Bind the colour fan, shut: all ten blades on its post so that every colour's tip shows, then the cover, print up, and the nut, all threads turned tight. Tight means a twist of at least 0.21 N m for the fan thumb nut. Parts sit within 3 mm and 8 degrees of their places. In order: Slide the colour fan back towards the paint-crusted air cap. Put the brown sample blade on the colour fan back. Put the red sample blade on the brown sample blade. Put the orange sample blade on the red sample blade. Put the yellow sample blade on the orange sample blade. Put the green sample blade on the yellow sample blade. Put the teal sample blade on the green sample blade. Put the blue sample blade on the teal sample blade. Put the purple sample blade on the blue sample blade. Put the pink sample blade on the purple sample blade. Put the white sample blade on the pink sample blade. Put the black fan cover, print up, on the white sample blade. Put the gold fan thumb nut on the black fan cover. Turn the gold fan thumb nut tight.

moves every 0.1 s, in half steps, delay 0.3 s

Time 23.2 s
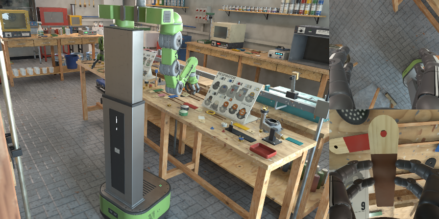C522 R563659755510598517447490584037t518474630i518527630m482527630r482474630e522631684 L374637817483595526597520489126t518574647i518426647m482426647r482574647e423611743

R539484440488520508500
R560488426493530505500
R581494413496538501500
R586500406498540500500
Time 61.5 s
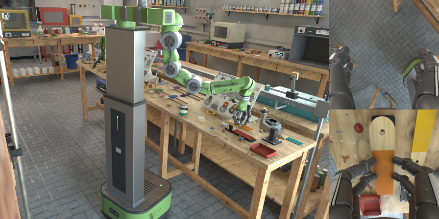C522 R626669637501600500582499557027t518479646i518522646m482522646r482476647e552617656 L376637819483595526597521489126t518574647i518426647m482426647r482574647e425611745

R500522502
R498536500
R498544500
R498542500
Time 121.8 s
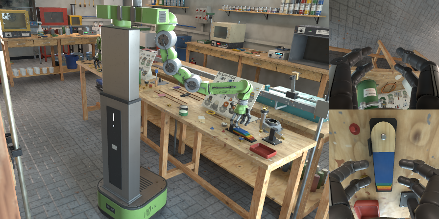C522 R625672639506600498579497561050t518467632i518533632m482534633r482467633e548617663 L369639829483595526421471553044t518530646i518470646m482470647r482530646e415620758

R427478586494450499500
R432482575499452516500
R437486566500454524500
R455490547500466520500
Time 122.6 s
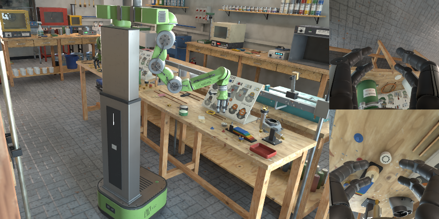C522 R601663668509600499532498595051t518467632i518533632m482534633r482467633e522623674 L369639829483595526421471554044t518530646i518470646m482470647r482530646e415620758

hold
hold
hold
hold
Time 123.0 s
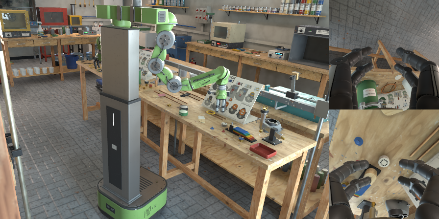C522 R600663668508600499530498595051t518467632i518533632m482534633r482467633e522622675 L369639829483595526421471554044t518530646i518470646m482470647r482530646e415620758

R500500498
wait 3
B502502502
B505507510
B510515522
B516522534
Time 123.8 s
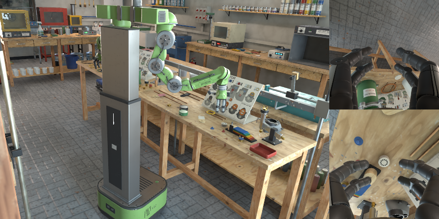C522 R601663668508600499530498595051t518467632i518533632m482534633r482467633e522622675 L369639829483595526421471554044t518530646i518470646m482470647r482530646e414620758

B521529545
B525536554
B528542562
B531547570
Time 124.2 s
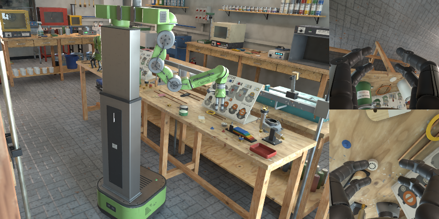C522 R600663687508600501523498597051t518467632i518533632m482534633r482467633e520622692 L357638829481595525417471547044t518530646i518470646m482470647r482530646e405620764

R496498499 B532549575
B534552578
B534553580
B534553579
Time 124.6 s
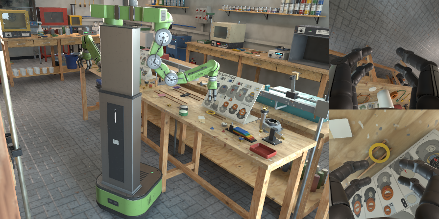C522 R591663737508600502504498600051t518467632i518533632m482534633r482467633e511622727 L325639830477595521409471531044t518530646i518470646m482470647r482530646e384620775

B534551577
B533549574
B530545568
B526540560
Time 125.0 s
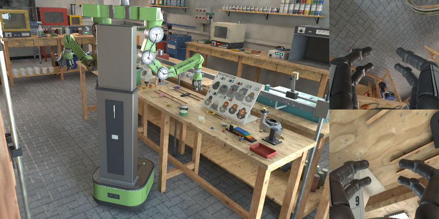C522 R567663792507600503480498598051t518467632i518533632m482534633r482467633e492622764 L286639822473595515405471509044t518530646i518470646m482470647r482530646e357620782

B523535552
B519528543
B515520532
B510512520
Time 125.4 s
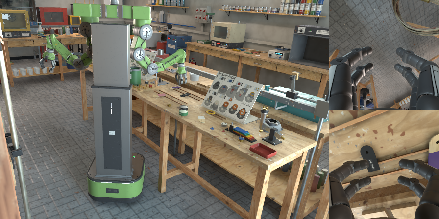C522 R537663833507600504462499592051t518467632i518533632m482534633r482467633e471622790 L256639808471595509405472490044t518530646i518470646m482470647r482530646e335620782

B504505508
hold
hold
hold
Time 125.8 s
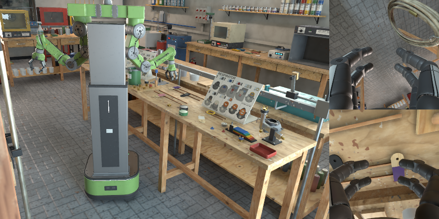C522 R522663849507600505454499589051t518467632i518533632m482534633r482467633e463622798 L244639800470595507406472482044t518530646i518470646m482470647r482530646e328620782

hold
hold
hold
hold
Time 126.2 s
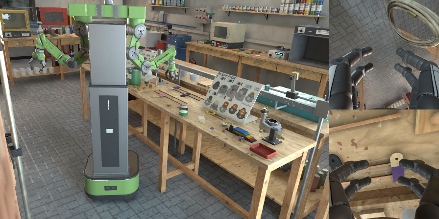C522 R524663848506600505454498589051t518467632i518533632m482534633r482467633e463622798 L246639799470595507406471482044t518530646i518470646m482470647r482530646e328620782

hold
hold
R505504505503498496500
R511512518505494493500
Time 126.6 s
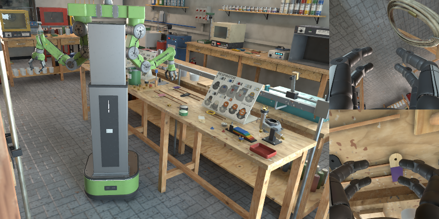C522 R523663849506600505454498589051t518467632i518533632m482534633r482467633e463622798 L245639800470595507406471482044t518530646i518470646m482470647r482530646e328620782

R520522536510488488500
R527532552516484480500
R528536560516480479500
R526536558516480479500
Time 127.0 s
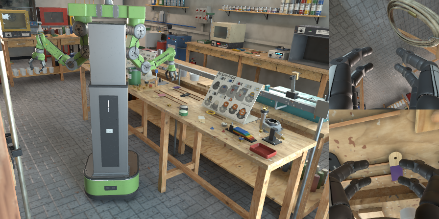C522 R525665851509599508451498587051t518467632i518533632m482534633r482467633e463624798 L245639800470595507406471482044t518530646i518470646m482470647r482530646e328620782

R518532536511488486500
R507526516
R502514502
hold
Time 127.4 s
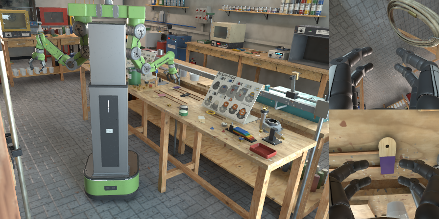C522 R531673864521596520440497580051t518467632i518533632m482534633r482467633e463628799 L245639800470595507406471482044t518530646i518470646m482470647r482530646e328620782

hold
hold
R506504503497500506500
R512510510490500512500
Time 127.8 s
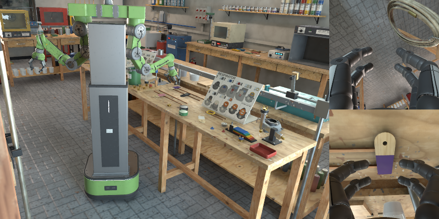C522 R531675865522595521439497579051t518467632i518533632m482534633r482467633e463628799 L245639800470595507406471482044t518530646i518470646m482470647r482530646e328620782

R520516516482502519500
R523520520478502522500
R523522520477502524500
R520522516480502523500
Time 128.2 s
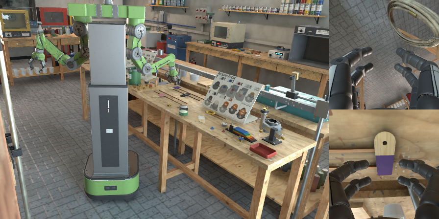C522 R533677866517597516440497580051t518467632i518533632m482534633r482467633e469626805 L245639800470595507406471482044t518530646i518470646m482470647r482530646e328620782

R513524508
R506526503497500504500
R500528498
R500522498
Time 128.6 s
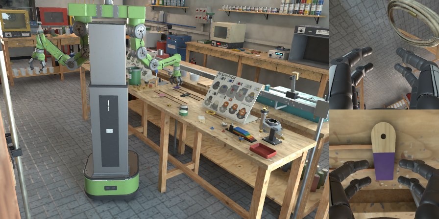C522 R537682870500600500441500581051t518467632i518533632m482534633r482467633e481619817 L246639800470595507406471482044t518530646i518470646m482470647r482530646e328620782

R498514498
hold
R498500498500500500500
Rt500503498i500497498m500497498r500503498
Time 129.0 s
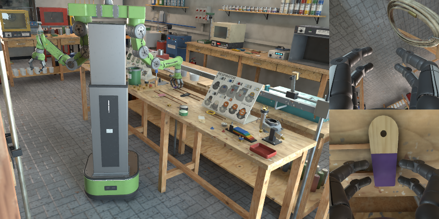C522 R537688870500600500441500581051t518467632i518533632m482534633r482467633e481620817 L245639800470595507406471482044t518530646i518470646m482470647r482530646e328620782

Rt500505498i500495498m500495498r500505498
Rm500495498
Ri500495500m500496499r500504499
Rt500503500i500495500m500494500r500505500
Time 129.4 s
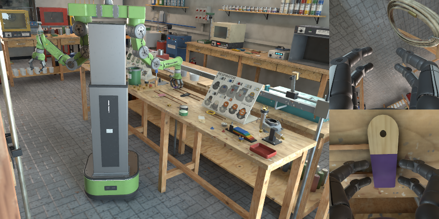C522 R537688870500600500441500581048t518468632i518532631m482533632r482468632e481620817 L245639800470595507406471482044t518530646i518470646m482470647r482530646e328620782

Rt500507500i500495500m500495500r500505500
Rt500501500i500501500m500498500r500505500
Rt500504498i500494497m500494497r500506497
Rt500503498i500493497
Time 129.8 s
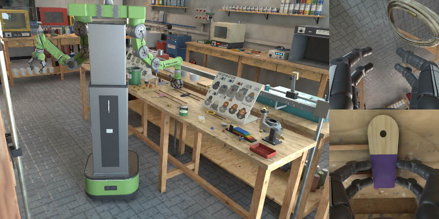C522 R537688870500600500441500581040t518472631i518528631m482528631r482471631e481620817 L246639800470595507406471482044t518530646i518470646m482470647r482530646e328620782

hold
Ri500495499m500496499r500504499
Ri500494499m500495499
Rt500505498i500493498m500494498r500506498
R500500498
R500490498i500492497m500492497r500508497
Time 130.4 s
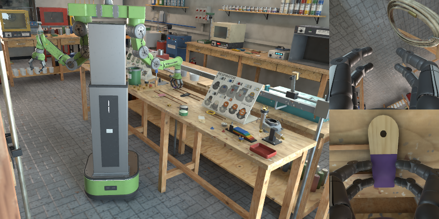C522 R537687870500600500441500581038t518473631i518526630m482526630r482473630e481620817 L245639800470595507406471482044t518530646i518470646m482470647r482530646e328620782

R500476498t500506497i500491497
R500448498t500507497i500490497m500491497r500509497
R503426492502502498500i500489496m500490496r500510496
R510418465512512488500t500508497i500488496m500489496r500511496
R518424434523524476500t500509496i500487495m500488495
R522432413526532470500i500486494m500487494r500512495
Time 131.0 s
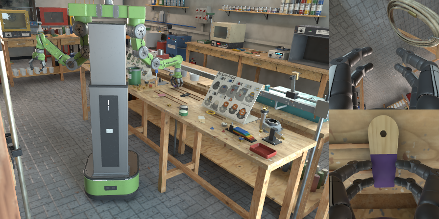C522 R537680870500600501441500581037t518473630i518526630m482526630r482473630e481619816 L246639800470595507406471482044t518530646i518470646m482470647r482530646e328620782

R524438403523536474500t500510496i500485494m500486494r500513495
R522442400512538488500t500510495m500485493r500514494
R519444404504538501500t500511495i500484493m500484493r500515494
R516450413502534502500i500483493r500516494
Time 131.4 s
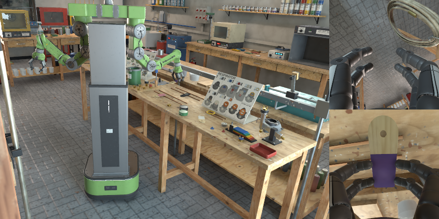C522 R541665856518597514456495590037t518473631i518526630m482526630r482473630e469625801 L245639800470595507406471482044t518530646i518470646m482470647r482530646e328620782

R512458425502530498500t500512494i500482492m500483492r500516493
R506468444502522498500
R502480466500514498500t500513493i500481491m500482491r500517492
R501490482t500511495i500484493m500484493r500515494
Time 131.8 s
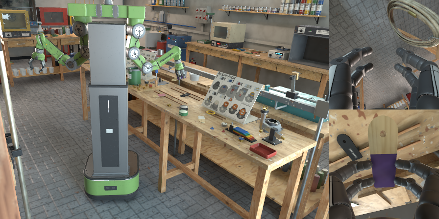C522 R545654837524596514480491598037t518473631i518526630m482526630r482473630e466624795 L245639800470595507406471482044t518530646i518470646m482470647r482530646e328620782

R499496494500502500500t501509496i500487495m500487495r500512496
hold
hold
hold
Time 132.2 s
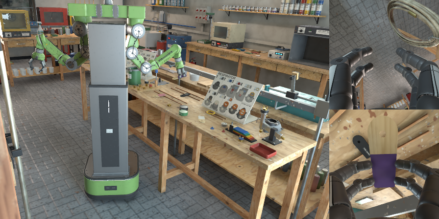C522 R545650831527595513488490599037t518473631i518526630m482526630r482473630e465624794 L245639800470595507406471482044t518530646i518470646m482470647r482530646e328620782

hold
R500500498 B498498498
B493493492
B486486483
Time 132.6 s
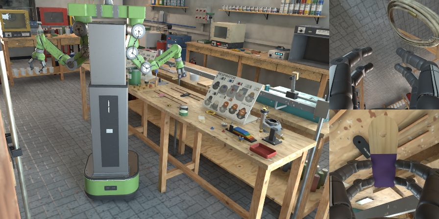C522 R545650831527595513488490599037t519473631i518526630m482526630r482473630e466624794 L245639800470595507406471482044t518530646i518470646m482470647r482530646e328620782

B477478474
B470471466
B463466459
B458462453
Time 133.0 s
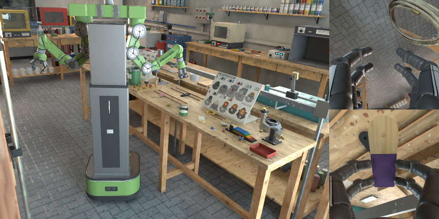C522 R553650820528595511493491599037t519473631i518526630m482526630r482473630e473624786 L252640803471595508405472487044t518530646i518470646m482470647r482530646e335620780

B454458449
B451455445
B449454444
B449454443
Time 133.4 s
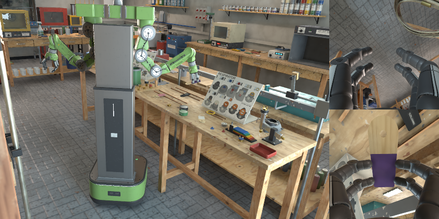C522 R578650782529595508506490599037t519473631i518526630m482526630r482473630e493624760 L277639805471595512404471499044t518530646i518470646m482470647r482530646e355620773

B451455445
B453457447
B457461452
B463466458
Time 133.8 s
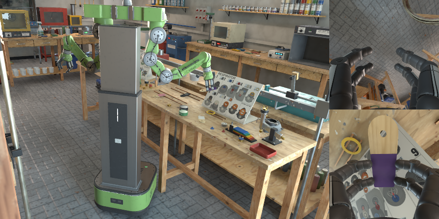C522 R600650733529596503523490597037t519473631i518526630m482526630r482473630e512624725 L307639805474595517405471515044t518530646i518470646m482470647r482530646e378620760

B469471465
B476477473
B484484481
B492492490
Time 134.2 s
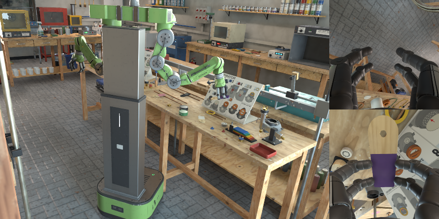C522 R611650692530596500535490593037t519473631i518526630m482526630r482473630e523624696 L330638801476595520408471527044t518530646i518470646m482470647r482530646e395620748

hold
hold
hold
hold
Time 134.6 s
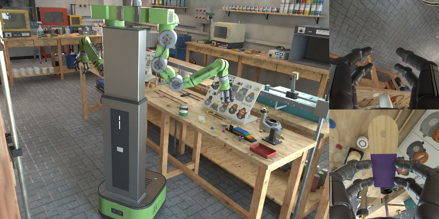C522 R613650680530596499538490592037t519473631i518526630m482526630r482473630e525624688 L336638800477595521409471531044t518530646i518470646m482470647r482530646e399620745

hold
R503502492
R507506485502504500500
R513512474502510502500
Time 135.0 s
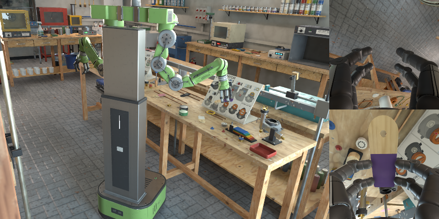C522 R612650682530595498538490592037t519473631i518526630m482526630r482473630e525624688 L336639801477595521409471531044t518530646i518470646m482470647r482530646e399620745

R523522449502520502500
R534532425502530498500
R538542405503536496500t499510495i501486494m501487494r501513495
R538546393502538498500t499511494i501484493m501485493r501515494
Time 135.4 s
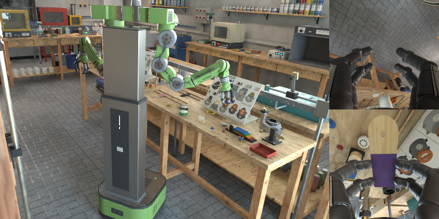C522 R616653676528596497545490589037t519473631i518526630m482526630r482473630e528624687 L336639801477595521409471531044t518530646i518470646m482470647r482530646e399620745

R535546384506538509500t499513493i501482492m501483492r501516493
R531544384510536522500i501481491m501482491r501517493
R525542395512532533500i501481491m501482491r501517493
R516540411514528537500i501481491m501481491r501517493
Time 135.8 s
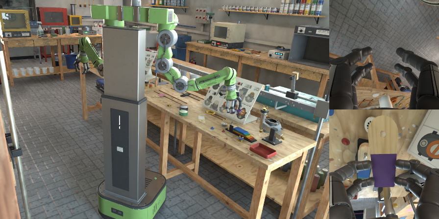C522 R623663654525597493567488573037t518473631i518526630m482526631r482474630e537623680 L336639801477595521409471531044t518530646i518470646m482470647r482530646e399620745

R508536445508516524500
R502528480
R496516497
R496502501t501512494i501484493m501484493r501514495
